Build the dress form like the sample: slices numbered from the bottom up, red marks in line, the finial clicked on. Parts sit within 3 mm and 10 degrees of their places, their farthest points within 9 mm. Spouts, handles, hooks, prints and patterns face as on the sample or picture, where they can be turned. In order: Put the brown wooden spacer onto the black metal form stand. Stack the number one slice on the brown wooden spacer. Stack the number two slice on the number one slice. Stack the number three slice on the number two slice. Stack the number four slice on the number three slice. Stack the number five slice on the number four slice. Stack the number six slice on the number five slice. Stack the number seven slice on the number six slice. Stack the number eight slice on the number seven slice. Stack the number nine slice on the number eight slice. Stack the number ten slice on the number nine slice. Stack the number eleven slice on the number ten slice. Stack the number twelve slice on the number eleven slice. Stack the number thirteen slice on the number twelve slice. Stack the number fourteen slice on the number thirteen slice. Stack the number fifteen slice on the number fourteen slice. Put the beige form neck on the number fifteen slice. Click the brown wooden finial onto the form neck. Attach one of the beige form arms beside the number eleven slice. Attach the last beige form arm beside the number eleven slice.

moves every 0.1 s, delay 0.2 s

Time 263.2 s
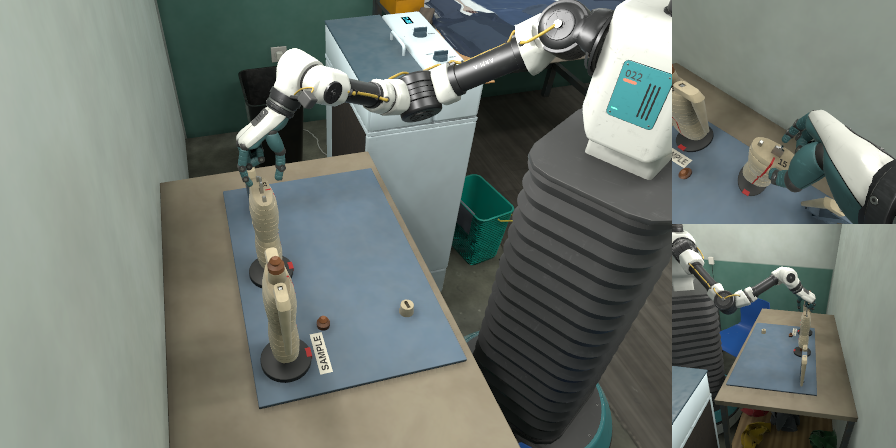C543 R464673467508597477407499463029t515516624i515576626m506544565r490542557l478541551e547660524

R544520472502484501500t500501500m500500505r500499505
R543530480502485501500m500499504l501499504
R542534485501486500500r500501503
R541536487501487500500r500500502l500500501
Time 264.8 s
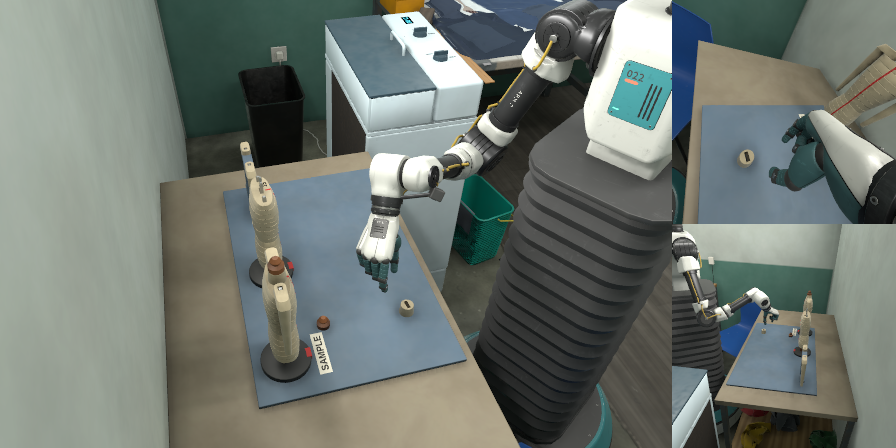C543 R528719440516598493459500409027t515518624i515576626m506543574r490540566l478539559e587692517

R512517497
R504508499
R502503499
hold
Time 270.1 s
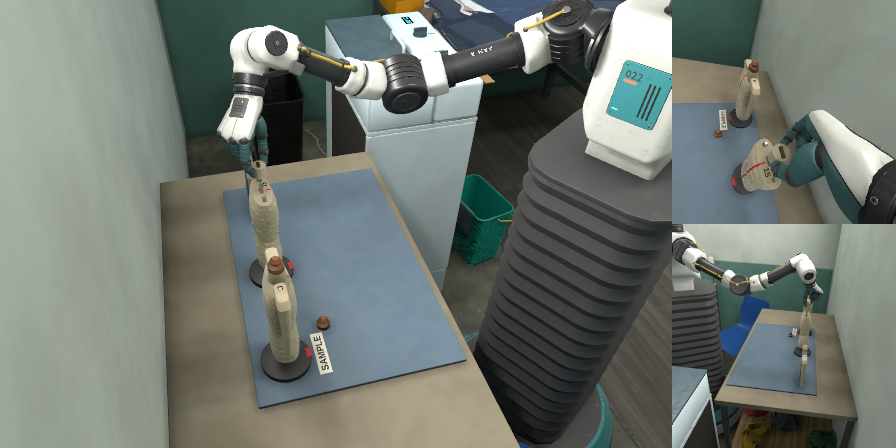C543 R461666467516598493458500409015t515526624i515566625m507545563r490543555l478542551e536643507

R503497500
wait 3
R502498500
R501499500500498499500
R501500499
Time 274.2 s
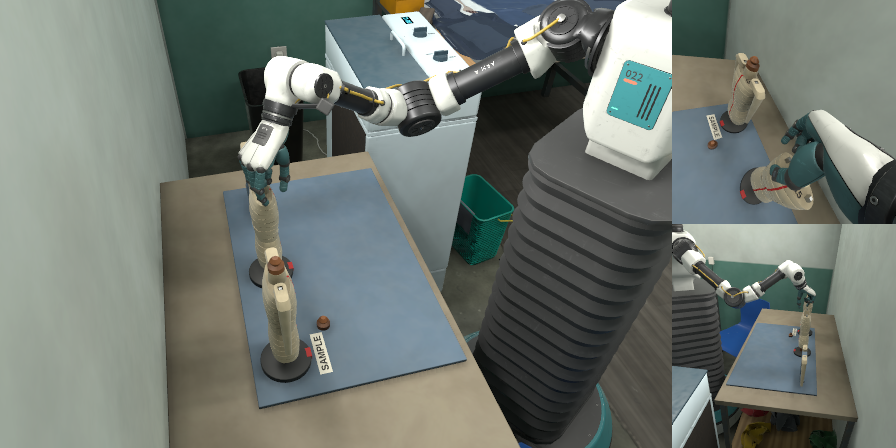C543 R471675454509599494437501422021t515522624i515572625m507543574r490540565l479539559e545661509

R521538476502516502500i500501500
R521540480502516502500
R521542482502517502500
R520543483502517502500
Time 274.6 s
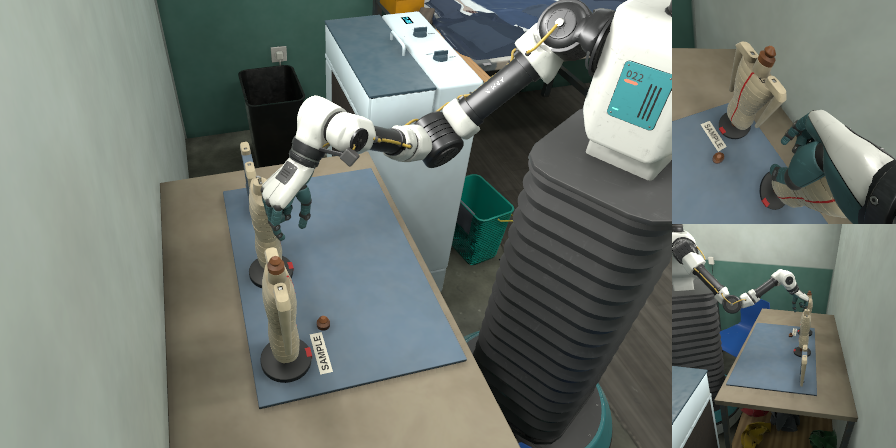C543 R479689443505600495422501438021t515522624i515572625m507543574r490540566l479539560e557674499

R520544483502518501500
R519545482502518501500
R518544481503518502500
R515542483503515502500
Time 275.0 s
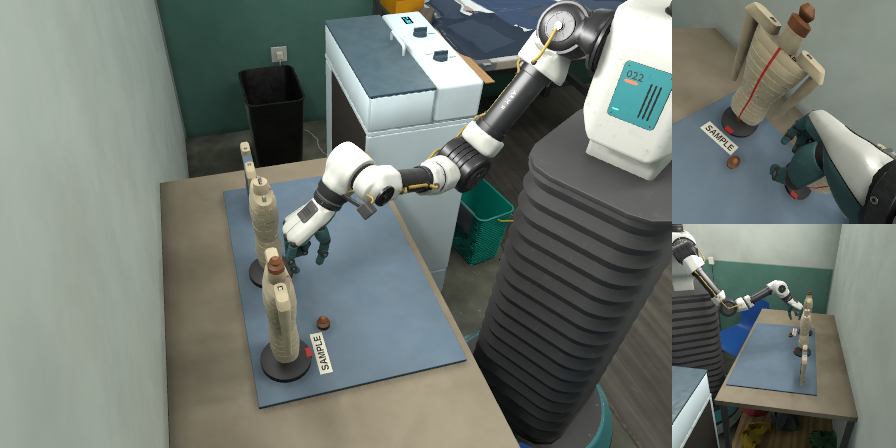C543 R487707436502600497409500458021t515521624i515572625m507543574r490540566l479539560e571683489

R512536486502512501500
R507527491501508501500
R504518495
R502508499
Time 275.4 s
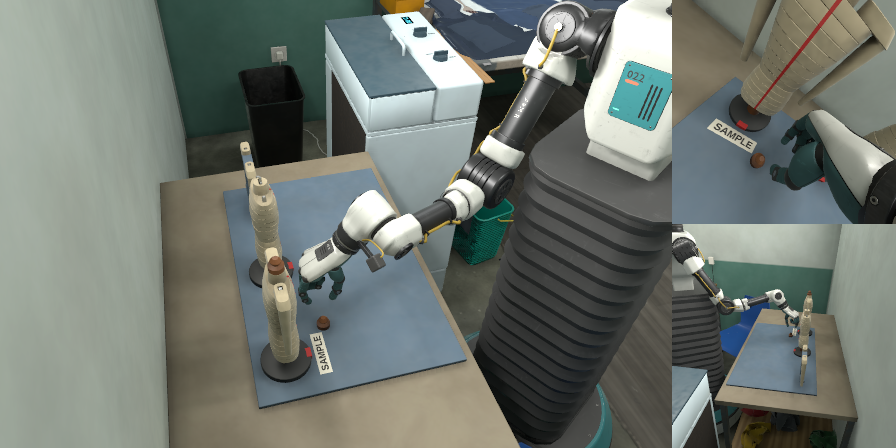C543 R492724429500600500402500478021t515521624i515572625m507543574r490540566l479539560e582686480

hold
hold
R501498500
hold
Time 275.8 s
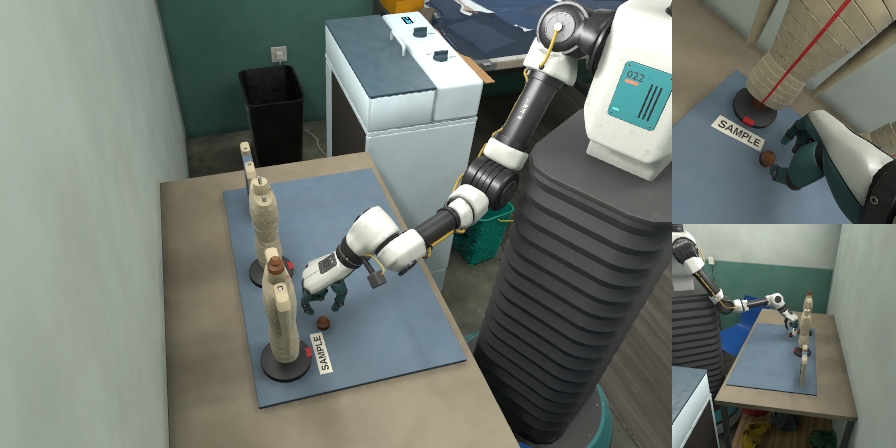C543 R493729428499600500402499481021t515521624i515572625m507543574r490540566l479539560e583686479

R501502500
R501507500500500499500
R501512500
R500514500
R501514500t500504500i500495500
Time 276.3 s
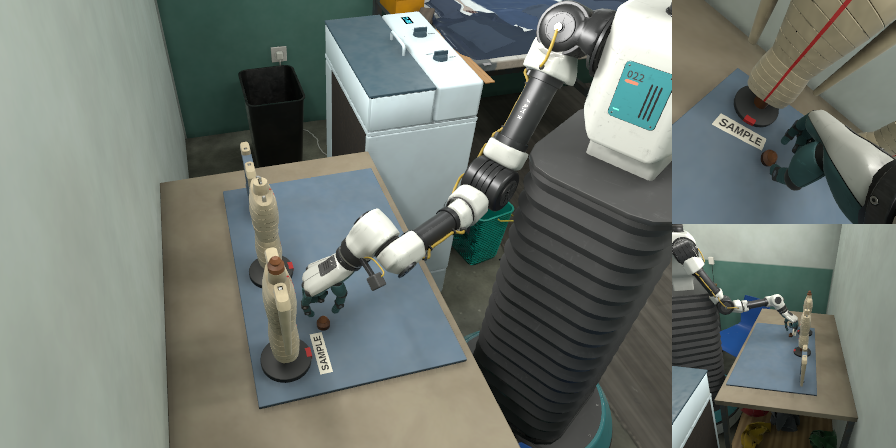C543 R493731428500600500402500481021t515521624i515572625m507543574r490540566l479539560e583686479

R501511500
R502507500t500504500i500495500
Ri500496499
Rt501511498i502488497m500500498r500500498l500500498
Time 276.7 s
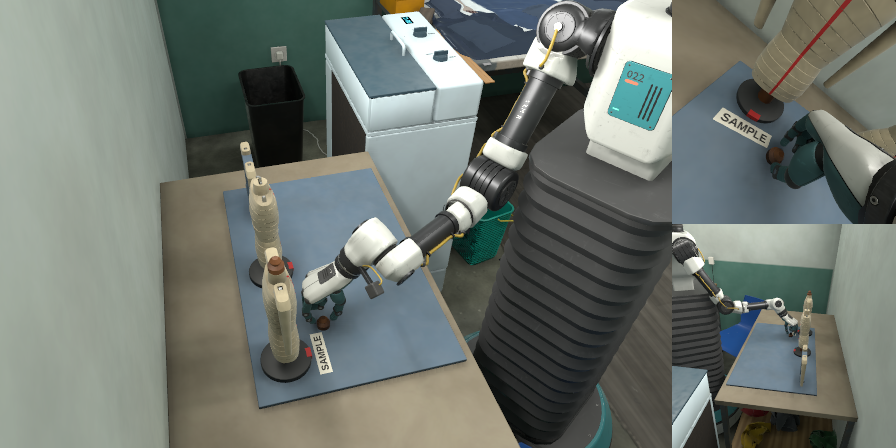C543 R493737428501600500402501481016t515525624i515568626m507543574r490540566l479539560e583686479

R501498500t500502500i500496499m499500500r499500500l500500499
Rt500509498i501491498m500500498r500500498l500500498
Rt499496501i498506501m500500502r500500501l500500501
Ri498507502
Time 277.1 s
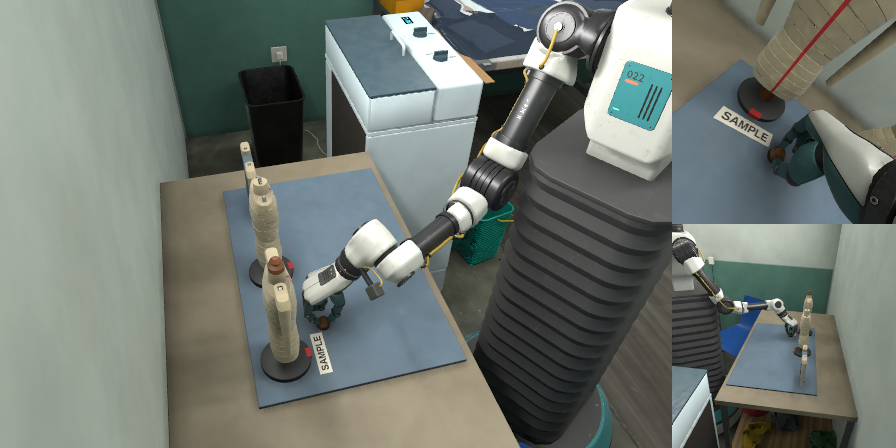C543 R493738428500600500402501481008t516529624i516562624m506543573r490540565l479539558e583686479

Rt500495501i499508501
R500498500t500498500i500503500
Ri500499500
Rt500501500
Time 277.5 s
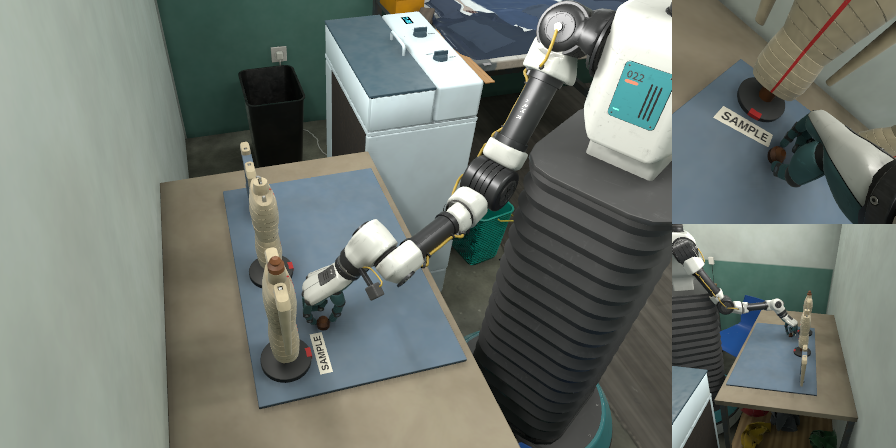C543 R493738428500600500402500481015t515526624i515568625m507543575r490540566l478539559e583686479

Ri500499500
hold
Rt500505500i501494500
Ri500495500
R501499501t500505500i500495500
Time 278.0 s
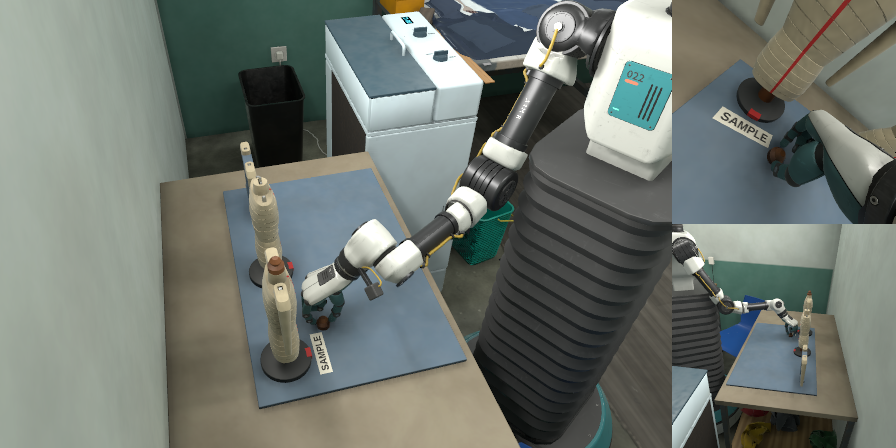C543 R493738428500600500402500481013t515527624i515567625m507543575r490540566l478539559e582686478

Rt500504500i500494500
R501498500t500499500
R501490500t500501499i500498499
R501480501t501515495i502486494m500500498r500500499l500500499
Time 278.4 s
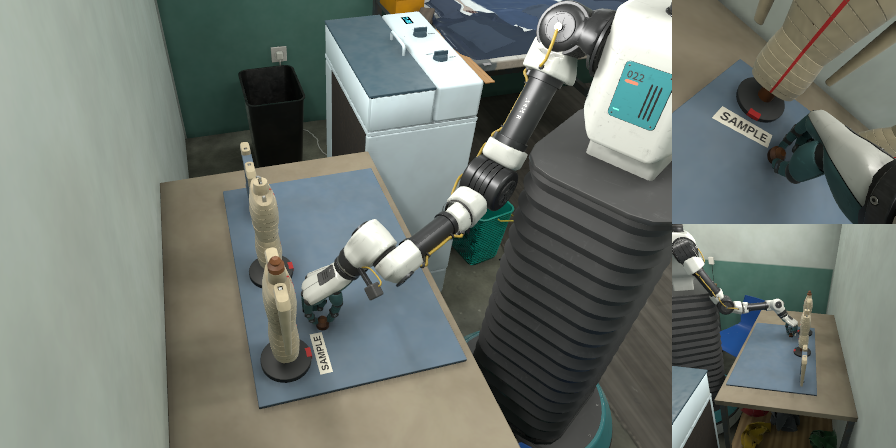C543 R492738428500600500402500481007t515531625i515562626m507543575r490540566l478539559e582686479

R498466506t503529489i505476489m500500497r500500497l501500497
R496457511500499500500t504536484i506469484m500500497
R493449517500498500500m500500497r500500497l501501497
R492446521500497500500t505533485i506469484m500500497r500500497l501501498
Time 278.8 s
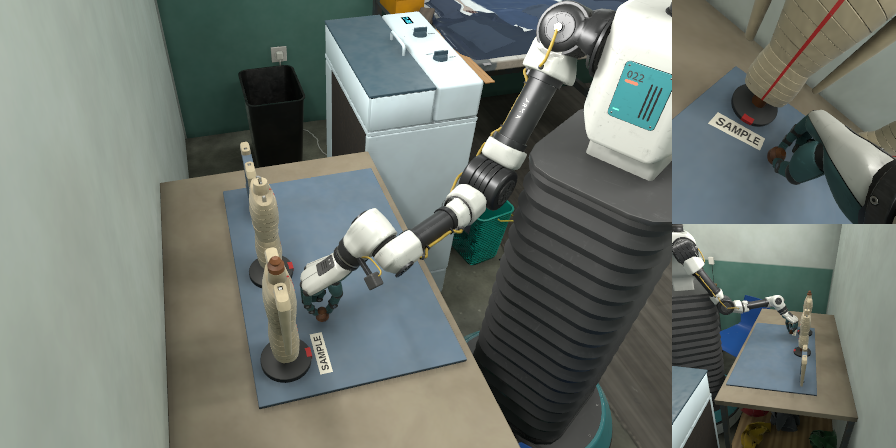C543 R492732429500600500402500481004t515532624i516559625m507543573r490540565l479539558e582686479

R492445522501496500500i506468483m500500497l500500498
R492444522501496500500t506532485m500500497r500500497l500500498
R492443522501497500500
R491445522500497500500m500500497r500501497l500501498
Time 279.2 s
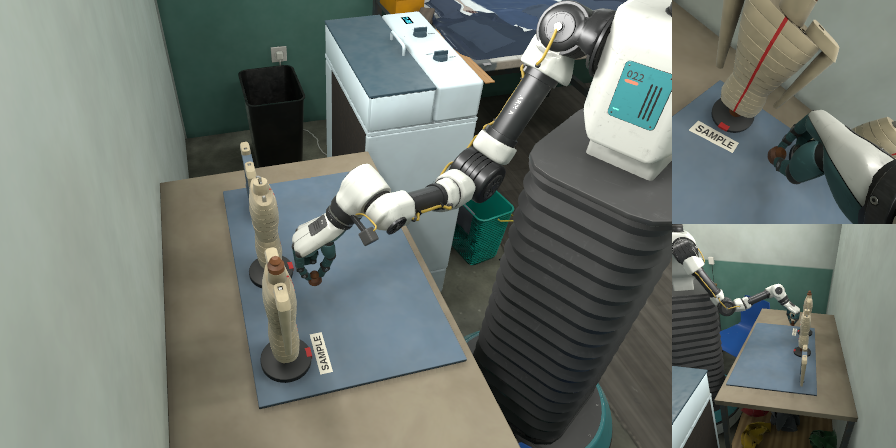C543 R488709438500600501403500477003t514534624i516559625m507543569r490540561l479540555e577685485

R488446523500497500500
R484448525500497500500t507532485m500500497l500501498
R480450527501496500500m500500497r500501499
R476454527500496500500
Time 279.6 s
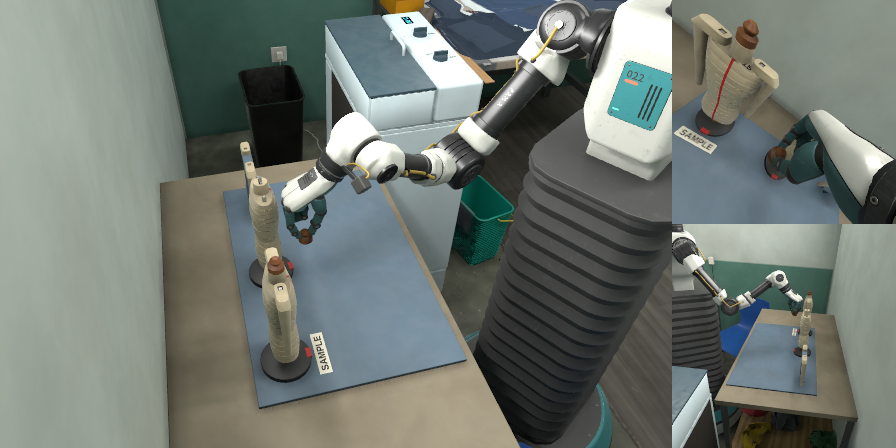C543 R483688447500600501404500473003t514534624i516559625m507543566r490541558l479541552e566680491

R471456528500496500500
R468460528499497499500m500502499r499501499l500501499
R468466527499497500500
R470475524499497500500
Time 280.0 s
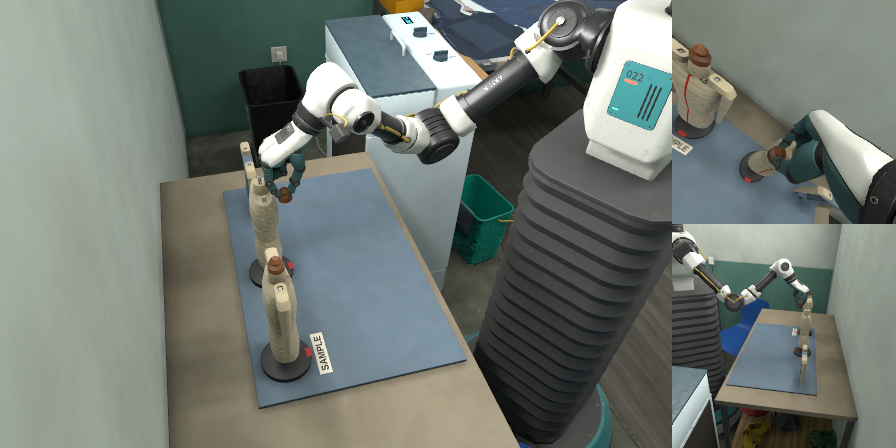C543 R474672456500600501405500468003t515534624i516559625m507544563r490541557l478541551e553670499

R479490517
R489502509
R497506503
hold
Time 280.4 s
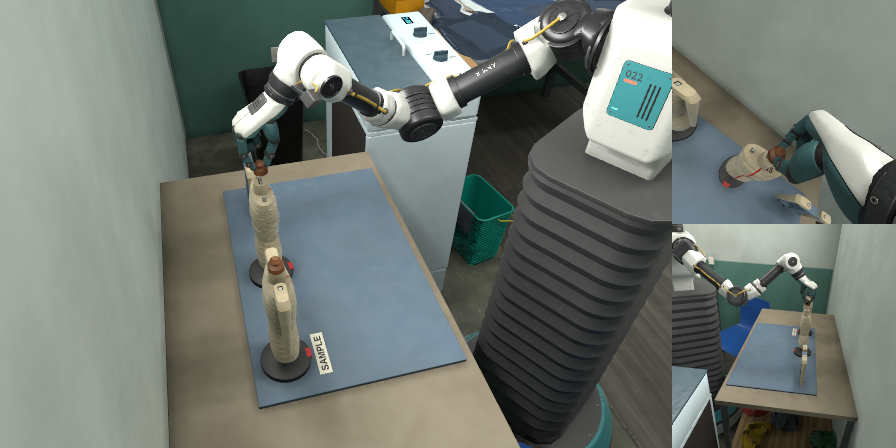C543 R462663466501600500406501465004t515534624i516559625m507545563r490542556l478542551e544659504

hold
hold
R502498500
hold
R503498500
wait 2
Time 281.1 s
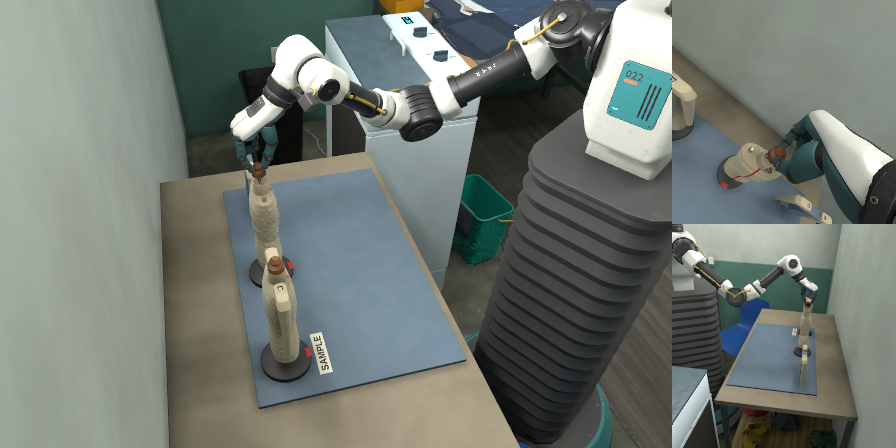C543 R461665466500600500406500465004t515534624i516559625m507545563r490542556l478542551e544659505

hold
R502498500500499501500
R503499500500499503500t507532485r500501500
R503499501500500504500
R503499500
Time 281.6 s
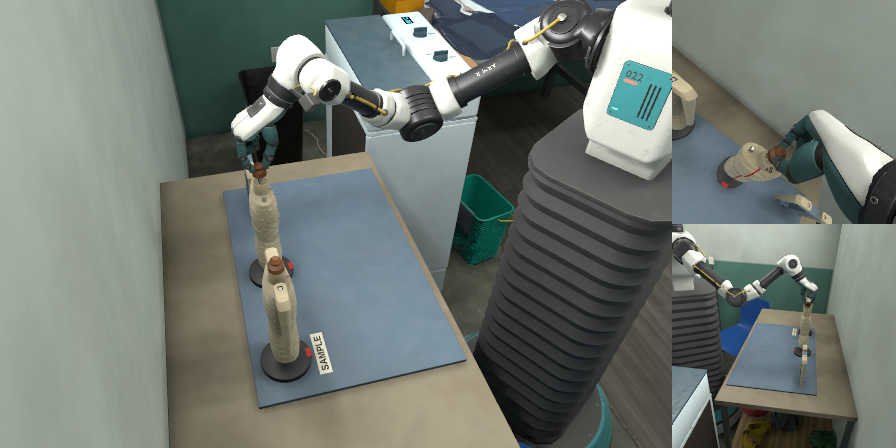C543 R461665466500600500406500465004t515534624i516559625m507545563r490542556l478542551e544659505

R503500500500500503500
R503501499499500503500
R502503500
R502506501500500501500
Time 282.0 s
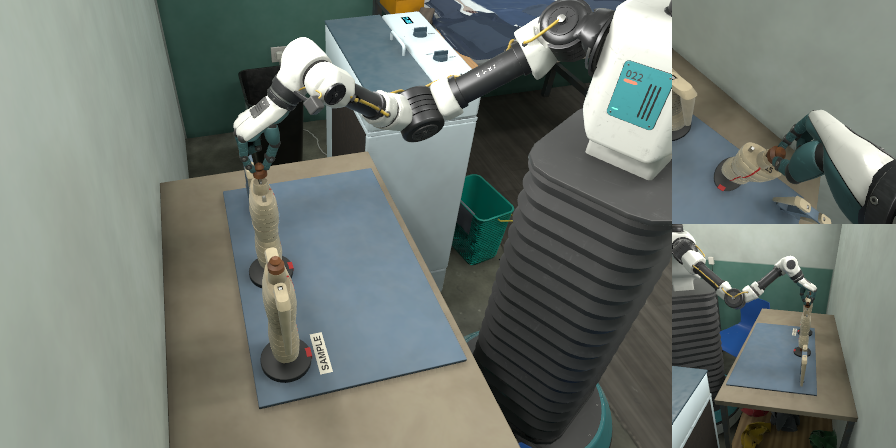C543 R462665466496600500407496464004t516534624i516560625m507545563r490543556l478542551e546661507

R502507500
R502507500
R502506500
R502504500
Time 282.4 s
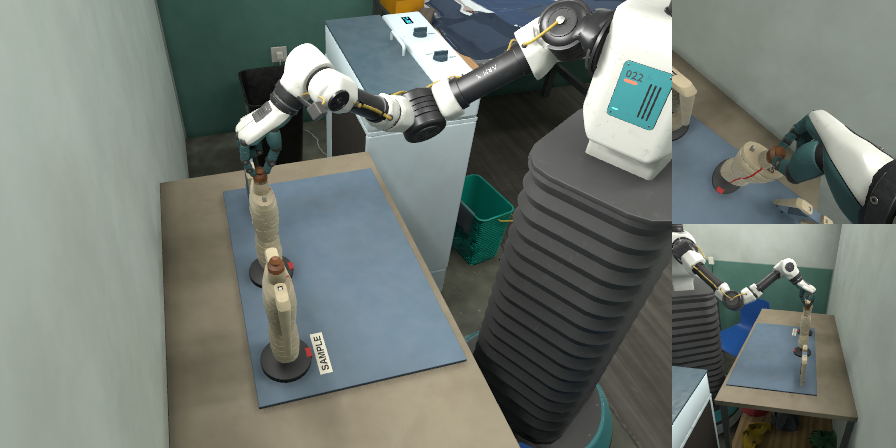C543 R462668467494600500407494464004t516534624i516560625m507545563r490543556l478542551e547663509

R502506500
R502508500
R501510500
R501511500
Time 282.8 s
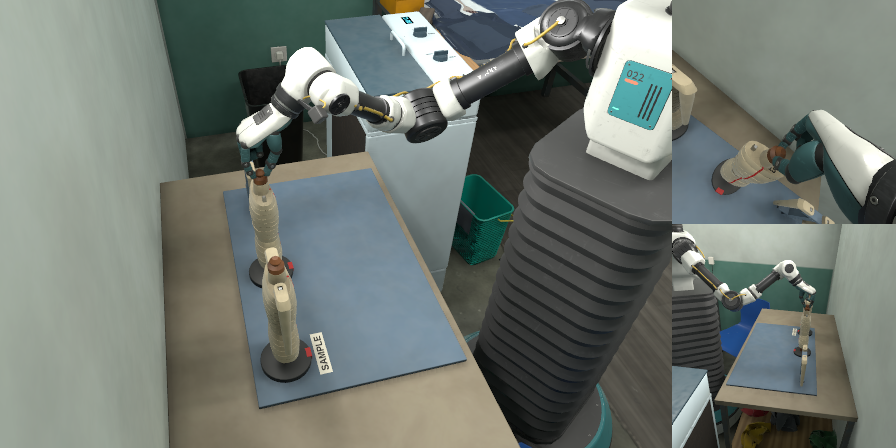C543 R462669467493600499407493464004t516534623i516560625m507545563r490543556l478542551e547664510

hold
hold
hold
Rt503531486
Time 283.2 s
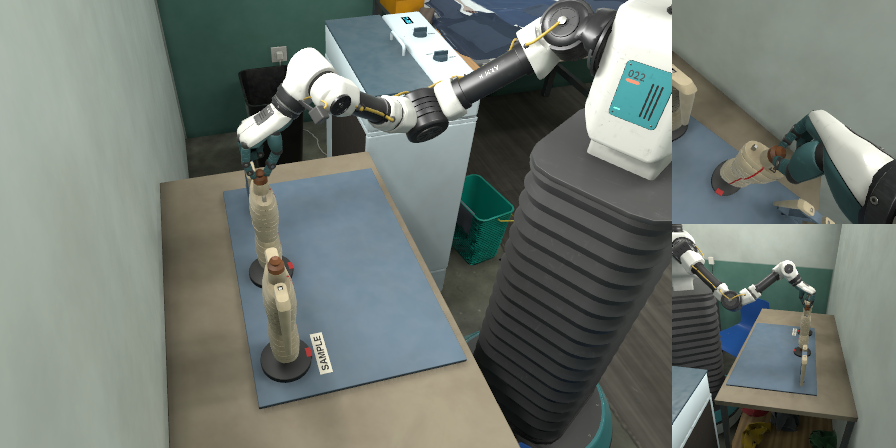C543 R462669467492600499407492464004t516535623i516560625m507545563r490543556l478542551e548664510

hold
R501508499
R501505499
R501501500
R501498500
R502496500
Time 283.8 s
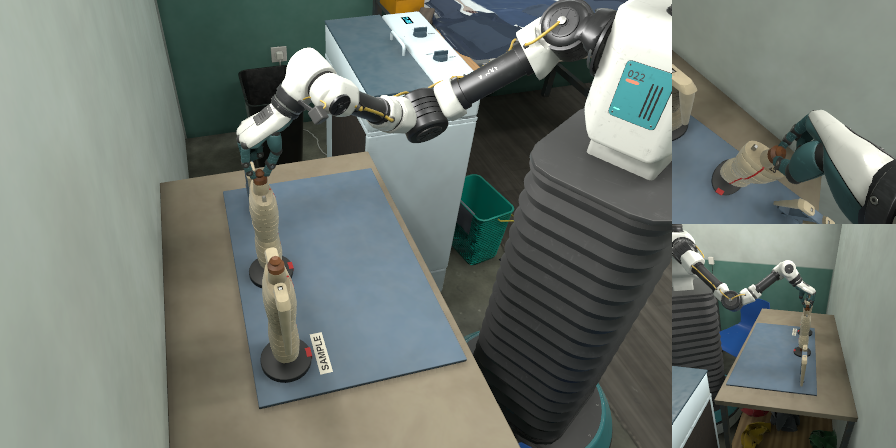C543 R462669467493600499407493464004t516535623i516560625m507545563r490543556l478542551e547664510

hold
hold
R502496500t502524490i504474489
R502494500t501509497i501491497
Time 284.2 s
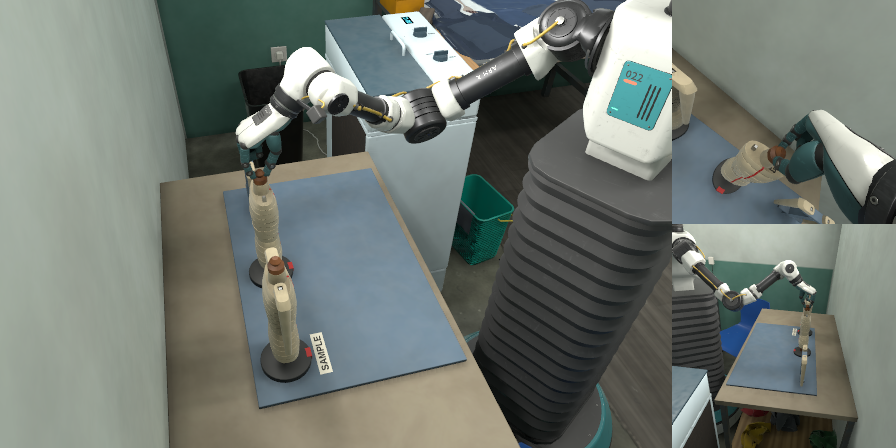C543 R462669467494600500407494464004t516534623i516560625m507545563r490543556l478542551e547664510

R502487500t500499500i500501500
R501482503t500497500i499503500
R498485514502501501500t500496500i500504500
R494501528505502500500t499490500i499510500m500498504r500499502l500498504
R489517540507503500500m500497505r500498506l500499503
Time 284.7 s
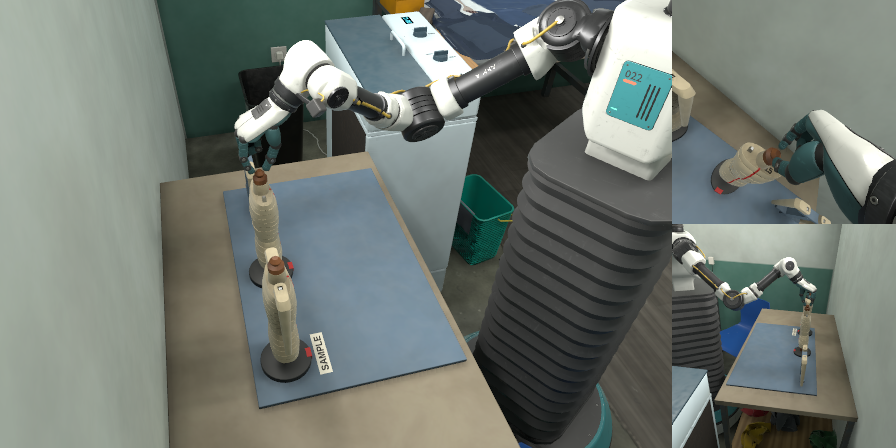C543 R461665467493600500407494464007t516532624i516563626m507545563r490543556l478542551e546662509

R486526547508504501500m499499508r500499504l501498506
R486529549508504501500m499500506
R487528548508504501500t500499501m500501506r500500502l500500503
R487528548508504501500m500500502l500500502
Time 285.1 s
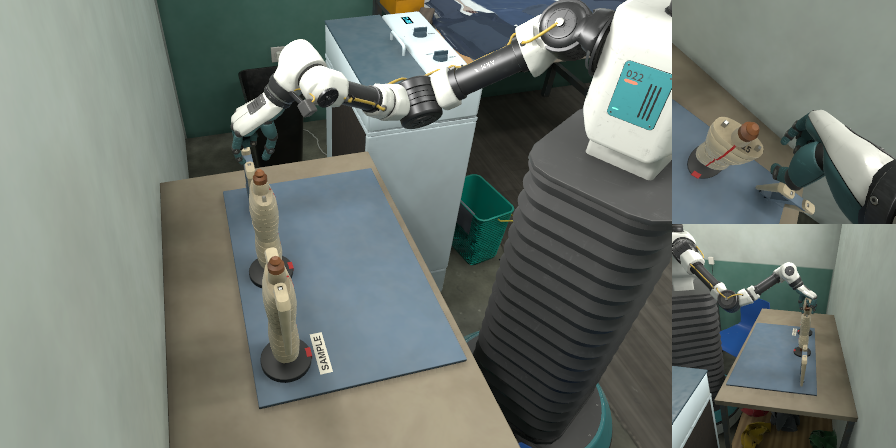C543 R456672484493599510405496468020t515523624i515572626m506543569r490541561l478540555e546661519

R488528548508504501500m500500502r500500502
R490527545507503501500r500500502
R492524538506503501500r500500502l501500501
R495520525m500500501r500500502
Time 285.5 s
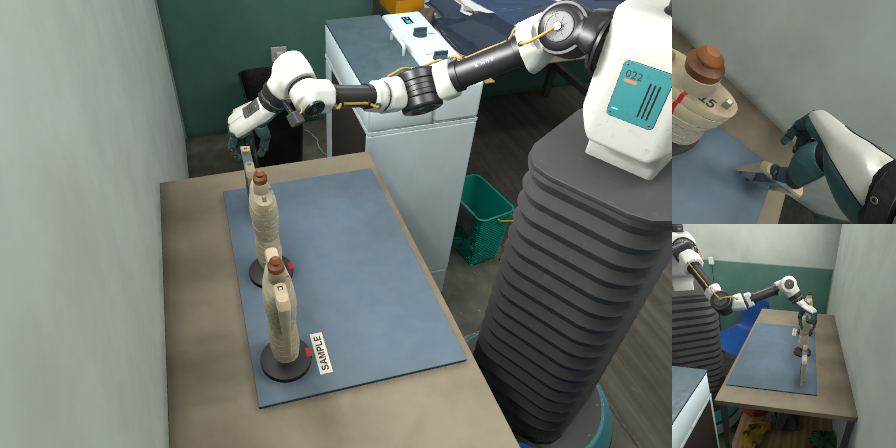C543 R451684503493598520404499473021t515522625i515572626m506543573r490541563l478540558e548659529

R498516513502501500500
R500508504r500499501l500499501
R501502501r500499501
hold
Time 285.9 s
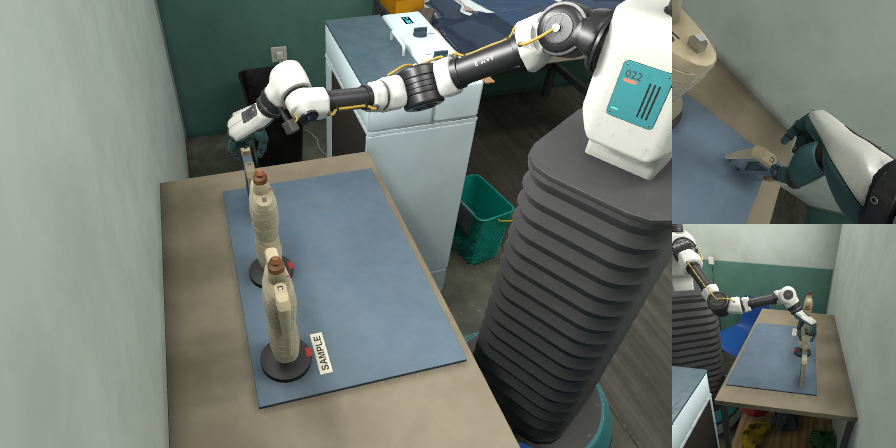C543 R448693513494597525403500475021t515522625i515572626m506543574r490541565l479540559e550659533

hold
R501505501
R501511502
R501516502
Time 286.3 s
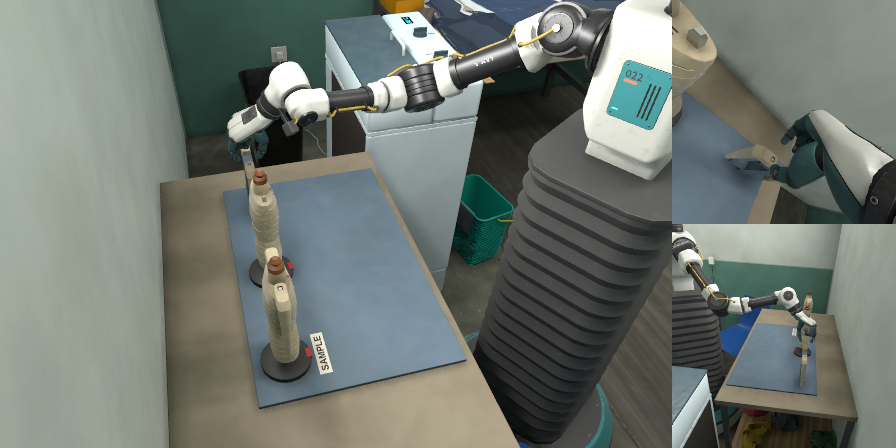C543 R448693513494597525403500475021t515522625i515572626m506543574r490540566l478539560e550660533

R500515503t501506500i500494500
R500513502
R501509502t500502500i500498500
R501504501t500506499i500494499m500500499r500500499l500501499
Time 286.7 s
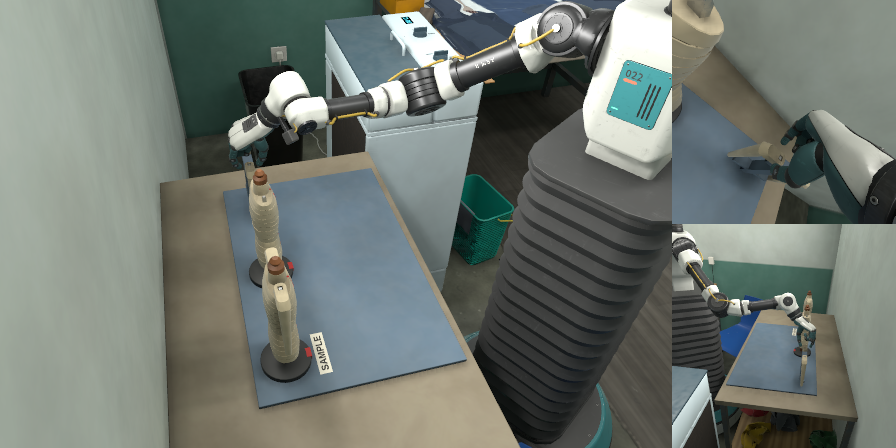C543 R448700514494597525403500475017t515525625i515570626m506543574r490540566l478539560e551661532

Rt500501500i500498500m500501500r500500501l500501500
hold
R502498499m500500501r500500501
hold
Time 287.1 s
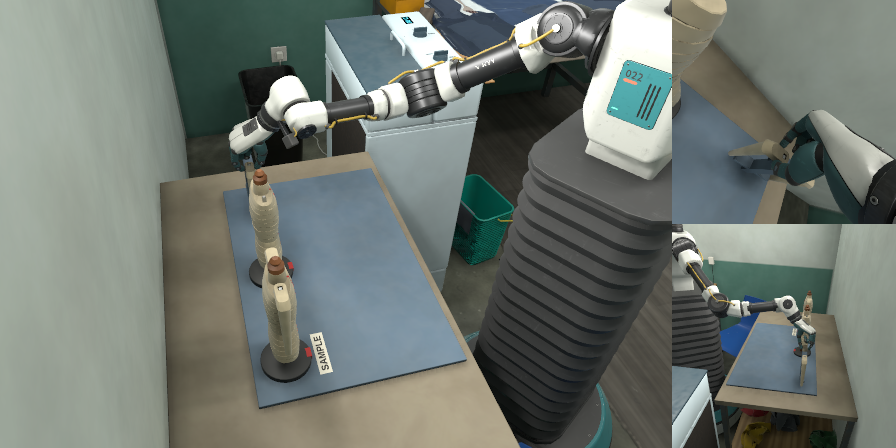C543 R447702515494597525403500475012t515528625i515566626m506544574r490540566l478539560e551662531

R502499500501500500500t500506500i500494500
hold
Rt500501500i501493500
Rt500505498i501494498r500500499
R501499500t501511496i502489496m500500497r500500497l501500498
Rt501518495i502486495
